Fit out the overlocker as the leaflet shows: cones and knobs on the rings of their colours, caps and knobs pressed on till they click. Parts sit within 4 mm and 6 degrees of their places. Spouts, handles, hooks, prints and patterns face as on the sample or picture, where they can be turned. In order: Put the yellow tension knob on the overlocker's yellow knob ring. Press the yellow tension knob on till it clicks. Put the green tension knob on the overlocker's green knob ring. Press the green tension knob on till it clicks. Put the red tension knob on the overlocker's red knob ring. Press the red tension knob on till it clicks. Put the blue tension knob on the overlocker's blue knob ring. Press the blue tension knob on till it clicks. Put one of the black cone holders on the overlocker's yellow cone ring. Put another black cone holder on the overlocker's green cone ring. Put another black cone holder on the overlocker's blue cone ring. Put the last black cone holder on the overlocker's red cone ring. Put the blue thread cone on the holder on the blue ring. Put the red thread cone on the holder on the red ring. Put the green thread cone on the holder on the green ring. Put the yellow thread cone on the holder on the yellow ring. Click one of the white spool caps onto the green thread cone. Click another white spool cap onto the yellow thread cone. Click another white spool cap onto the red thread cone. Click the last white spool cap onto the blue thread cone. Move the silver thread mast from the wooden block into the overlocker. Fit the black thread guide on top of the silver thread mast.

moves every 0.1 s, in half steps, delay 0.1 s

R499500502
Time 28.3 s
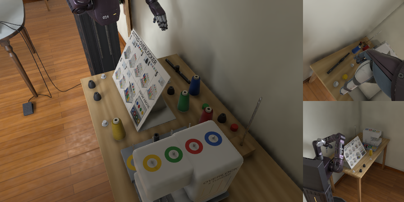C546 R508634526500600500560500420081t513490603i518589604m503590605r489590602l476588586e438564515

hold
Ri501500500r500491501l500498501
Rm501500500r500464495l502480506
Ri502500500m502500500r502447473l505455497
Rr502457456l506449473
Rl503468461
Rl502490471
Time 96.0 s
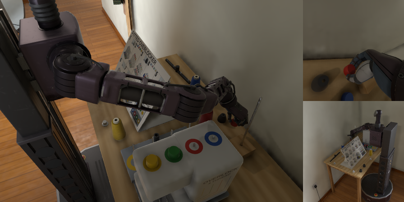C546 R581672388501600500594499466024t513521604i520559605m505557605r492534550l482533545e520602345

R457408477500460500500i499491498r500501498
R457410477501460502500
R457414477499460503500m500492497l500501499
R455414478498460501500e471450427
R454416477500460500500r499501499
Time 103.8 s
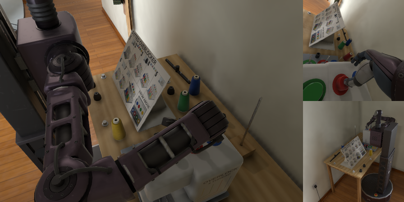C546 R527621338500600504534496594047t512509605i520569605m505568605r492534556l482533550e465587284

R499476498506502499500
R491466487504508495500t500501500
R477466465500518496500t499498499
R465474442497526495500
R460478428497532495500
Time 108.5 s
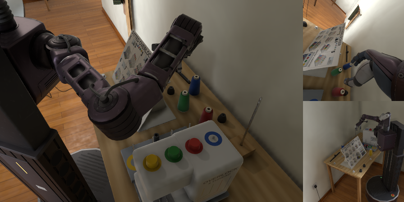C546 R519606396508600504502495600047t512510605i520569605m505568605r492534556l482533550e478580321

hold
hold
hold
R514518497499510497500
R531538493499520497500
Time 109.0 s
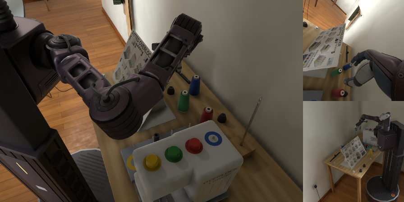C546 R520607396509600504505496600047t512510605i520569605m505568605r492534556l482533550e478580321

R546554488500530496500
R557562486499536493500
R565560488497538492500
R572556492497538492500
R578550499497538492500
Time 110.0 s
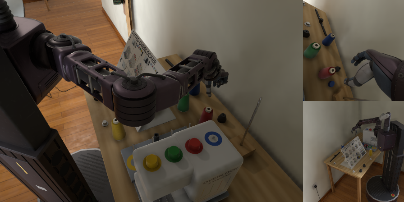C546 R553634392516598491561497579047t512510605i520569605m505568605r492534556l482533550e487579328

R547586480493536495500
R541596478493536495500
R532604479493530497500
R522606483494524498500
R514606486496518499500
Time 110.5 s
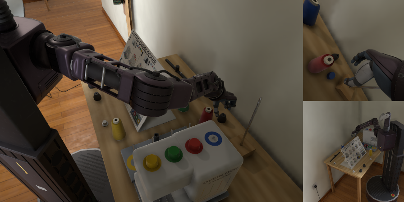C546 R565660385514597480583500556047t512510605i520569605m505569605r492534556l482533550e497585340

R510604491497512497500
R506584496497506497500
R500560500498504499500
R497532501
R497512501
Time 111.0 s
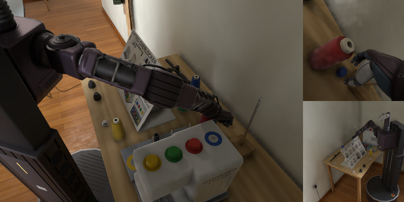C546 R566679384513597477586500551047t512510605i520569605m505568605r492534556l482533550e503590349

Re506494511
hold
hold
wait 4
R498498499
hold
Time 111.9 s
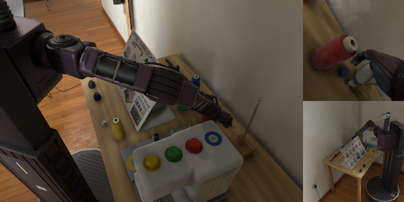C546 R566680384513597478586500551047t512510605i520569605m505568605r492534556l482533550e504590351

hold
hold
R498514499
R498528499
R499532502e516506536
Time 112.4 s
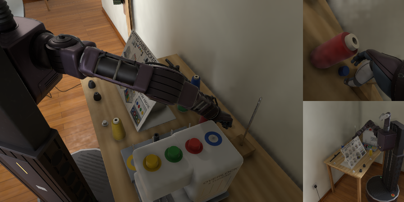C546 R566683384513597478586500551047t512510605i520569605m505569605r492534556l482533550e505591353

R499526502e516504536
R497518501
hold
hold
R497498501
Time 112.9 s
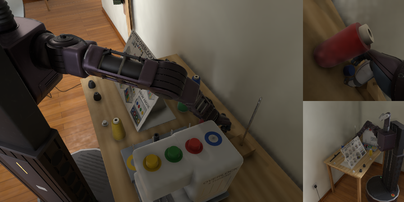C546 R567687384513597478586500551047t512510605i520569605m505568605r492534556l482533550e507591358

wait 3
R499500502t500505500i500495500m501496501
hold
R499500504t500505500i500495500m500495500
Rt500504500i500495500m500494500
R497498501t500504500i500495500m500494500
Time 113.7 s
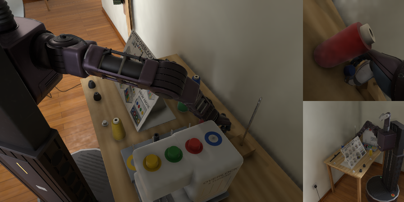C546 R567687384513597478586500551038t513514605i520564605m506565606r492534556l482533550e507592358

Rt500504500i500495500m500495500
Rt500505500i500494500m500494500
Rt500505500i500494500m500494500
Rt500500499i500496500m500499500
Rt501508498i499497499m500497498r500500499
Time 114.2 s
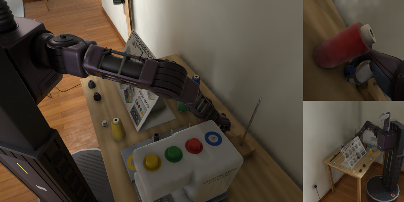C546 R566687384513597478586500551026t513518605i520556606m506557606r492534556l482533550e507592358

Rt501516496i499495498m500494497r500500497l501500498
Rt502521495i499493498m499492497
R497492501t502519495i499492497
R497484501i499491497m499491497r500500498l501500498e499490491
R496464494500504500500r500500498e496480477
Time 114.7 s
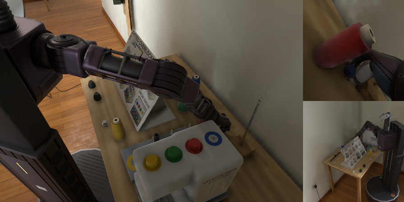C546 R566687384513597478586500551024t513520604i520557605m505557605r492534553l482533548e507591358

R494442487500510500500r500500498l500500498e488470461
R489420478501518498500
R486404471501526498500r500500498l500500498
R484396464500530500500
R483398463500532500500
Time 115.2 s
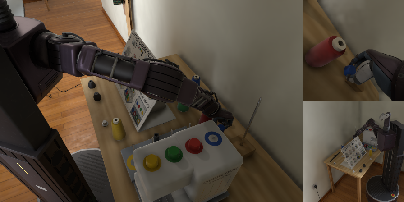C546 R565671380511597476592499540024t513520604i520556605m505556605r492534551l482533545e501583346

R483398461500534500500t501518495r500501498l500501499
R484400459500536500500
R485402457500536500500
R486406455500538500500
R487412452500538500500
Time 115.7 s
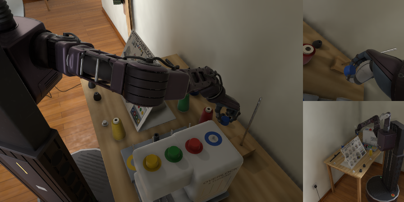C546 R561645369504597475599499511024t512520604i520556605m505556605r492535548l482534544e492572334

R489420452500538500500r500501499l500501499
R489430452500538500500
R489438452500540500500e486468498
R488448454500538500500e489454511
R487456458498538499500e491444518
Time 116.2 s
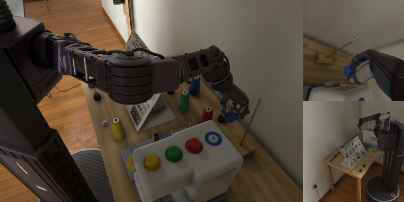C546 R558626356495597476597499477024t512520604i520556605m505556605r492536547l482535543e485564330

R483464461498538499500e494448521
R480470464500538500500e495454522
R477478467500538500500e495460522
R475482471500538500500e497464523
R472486474498538499500e498466525
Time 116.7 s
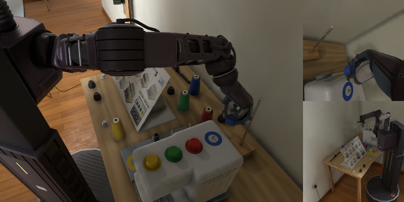C546 R553617346487597479584499446024t512520604i520556605m505556605r492536547l482535543e483551335

R468490477498538499500e498466527
R465494479499538502500e500468528
R464498481499538502500e501472529
R467502485500534500500e503476529
R470508488500528500500e504480527
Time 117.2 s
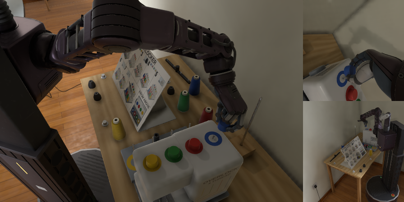C546 R545615339480597483561499421024t512520604i520556605m505556605r492536547l482535543e482543341

R480516492500520500500e508488523
R486520497e512498518
R494516500500504500500e511500515
Re509498515
hold
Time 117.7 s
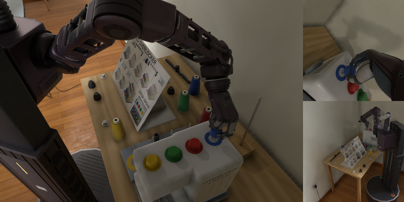C546 R541619337478597487549499413024t512520604i520556605m505556605r492536547l482535543e483539347

R499500504
hold
hold
R499498502t502518495i498490497
hold
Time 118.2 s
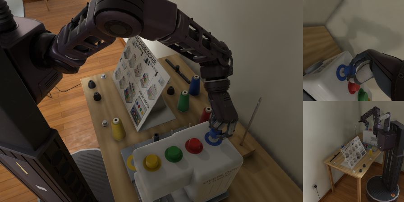C546 R541620337478597487548499412024t512520604i520556605m505556605r492536547l482535543e483539348

hold
R497506503
R497514503
R497518503
R497518501
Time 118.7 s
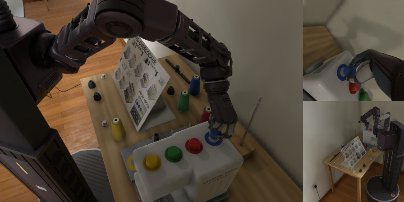C546 R540621337478597487548499412024t512520604i520556605m504556605r492536547l482535543e484539348

R497518501
R499518502
R499512502
hold
hold
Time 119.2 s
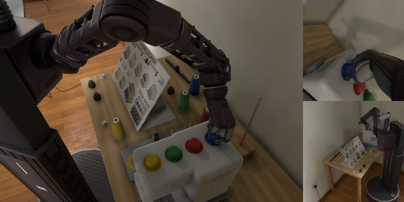C546 R540625337478597487548499412024t512520604i520556605m504556605r492536547l482535543e486541348

hold
hold
Rt501509498i499495499m501495498
R499500504t499500500i500500501m500499500
Rt500498500i500502500m500502500
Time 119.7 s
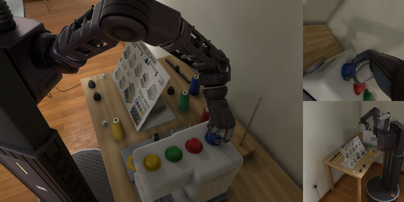C546 R540625337478597487548499412025t512519604i519556605m505556605r492536547l482535543e486541348

Rt500496500i500504500m499504500
Rt501491500i500511500m500512500r500500501l500500501
R497494501t501491500i500511500m500512500r500498503l500500503
R497482501t501495500m501508500r500499505l500499503
R497470501r500499503l501498504
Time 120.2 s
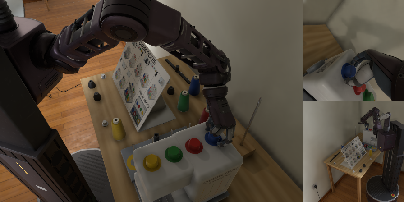C546 R540625337478597487548499412045t513510604i520568605m505568605r492534549l482535545e486541348

R501466498r500500502l500499503
R503472493498500499500r500500502
R511482483494500498500l500500501
R515494474493500495500r500500502l500500501
R513506477495500496500r500500502l501499502
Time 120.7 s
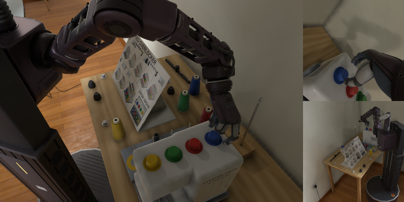C546 R542619334479597485548497413047t513509604i520569605m505569605r492534553l482534548e483539348

R509512484494500498500
R503518493496498499500
R501522498
R497524501
R497532501
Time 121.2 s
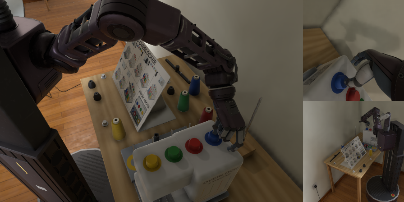C546 R544621331481597483549494413048t511509604i520569605m505569605r492534555l482533550e485541348

R497532501
hold
R496530499t504499502
hold
Rt505499502
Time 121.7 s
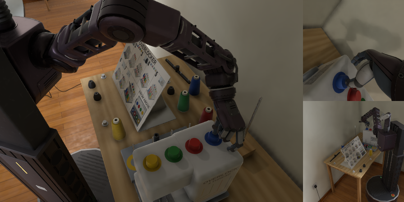C546 R544622332481597484549495413047t510510604i520569605m505570605r492534555l482533550e486542347

Rt506499502
hold
Rt507499501
Rt507499501
R496522500t507496501i500502500m500502500
R496506500t508495501
R495490502
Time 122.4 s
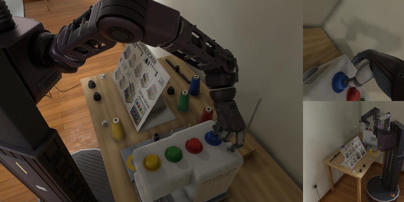C546 R544621331481597485548496413048t512510605i520570605m505570605r492534555l482533550e485542347

R493476506496496499500t507495501
R483466517499490497500t504496500
R467468530503480497500t497501499
R455478542506472496500t495502499
R450488549510466497500t495502499
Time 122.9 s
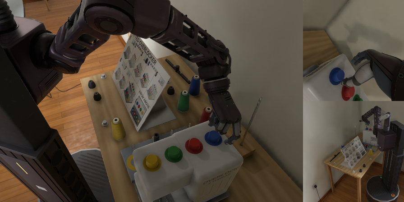C546 R540616335483597483557496418053t517506605i520571605m505571605r492534555l482533550e480536346

R450494555511462500500e446498448
R451498558511462500500e449554397
R455498559511462500500e457592381
R458498561511462500500e470598404
R461498564511462500500e482578439
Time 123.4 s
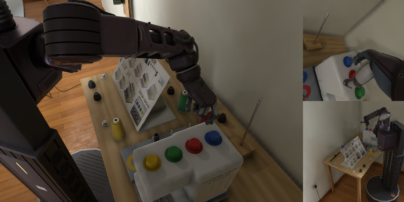C546 R527614350490599488583502444052t513507604i520571605m505571605r492534555l482533550e465547325

R463500569508462501500e492552467
R465500570508462501500e496530483
R468500573509462504500e501506498
R472498575509462504500e508494507
R475500578509460504500
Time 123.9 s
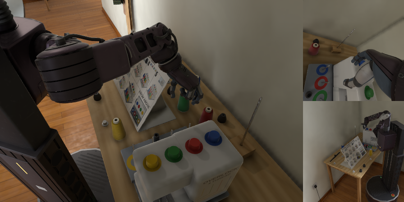C546 R520614366492599492596506472052t513507604i520571605m505571605r492534555l482533550e463553320

R480498581508462501500
R483498586508462501500
R486498589507462503500
R489498591507460503500
R493496592507460503500
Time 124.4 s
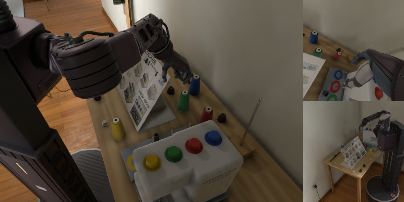C546 R515614390492600496599508510052t513507604i520571605m505571605r492534555l482533550e473555325

R495496593507460503500
R496496595507462503500
R496496595508462501500
R495496593508462501500e559534545
R493496592509462504500
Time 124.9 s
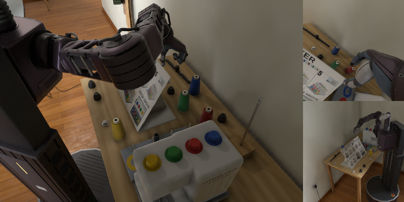C546 R514613411491600499591509540052t513507604i520571605m505571605r492534555l482533550e485558333

R490498593509460504500
R489498591509462504500
R484498588509462504500
R480500582509462506500
R473502578509462506500
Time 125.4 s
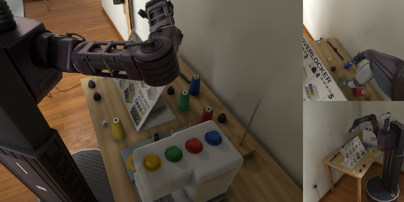C546 R512612434487599503572508569052t513507604i520571605m505571605r492534555l482533550e499568347

R466504573510462506500
R457504565510462508500
R447506556509462510500
R436510547509464510500
R422514538510464513500
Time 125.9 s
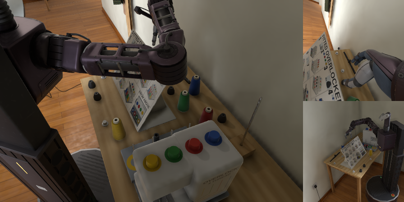C546 R501613450478598504544506590052t513507604i520571605m505571605r492534555l482533550e507579360

R410516524509466515500
R399520515509466516500
R396526506506468517500
R392532500504470517500
R393536493504472517500
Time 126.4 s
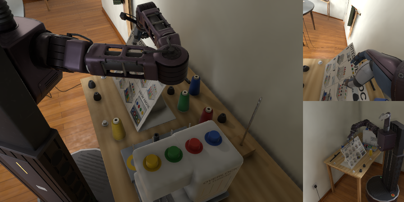C546 R477619455465594502514503599052t513507604i520571605m505571605r492534555l482533550e509585367

R394540490504474517500
R398546485502476516500
R402552482500480515500
R406560482499482513500
R409570480499482513500
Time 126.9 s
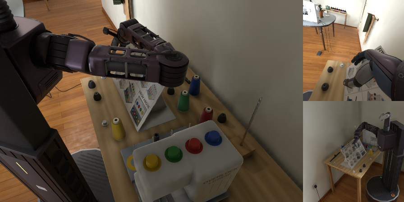C546 R451630451453588495493502600052t513507604i520571605m505571605r492534555l482533550e510593373

R417578482500484511500
R426584481500488511500
R437590481499490508500e484562517
R447598483500492506500
R458602487500494504500
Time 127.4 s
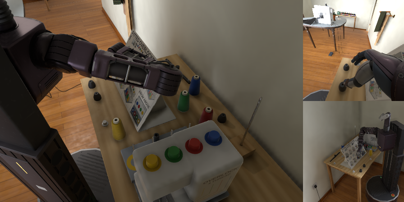C546 R431651446446583489481501598052t513507604i520571605m505571605r492534555l482533550e507610380

R470606490500496504500
R481596494499496502500
R491576496
R496550499
R500524500
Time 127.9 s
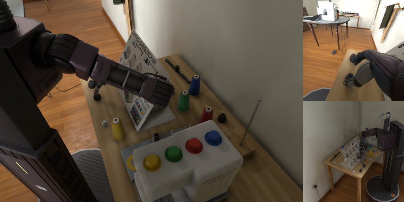C546 R426675444444582486477501597052t513507604i520571605m505571605r492534555l482533550e502623381

hold
R499500502
hold
hold
R499520502
R499540502
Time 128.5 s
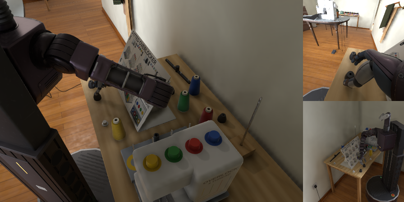C546 R426677444444582487478500597052t513507604i520571605m505571605r492534555l482533550e501625381

R499546502
R499536502
R499520502
R500510500
R498502499
